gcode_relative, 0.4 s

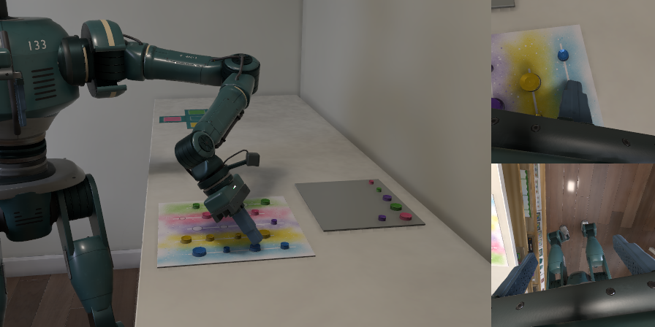R 347 -61 281, 0 0 -100, 0 -100 0, 110. L 496 383 31, 39 43 -82, 75 -66 1, 0. Base. Camera 1334 -53 510, -85 42 -33, 45 90 0

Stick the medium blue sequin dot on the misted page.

T2 G91 G1 X0.0 Y0.3 Z-8.9 A0.0 B0.0 C0.0 S0.2
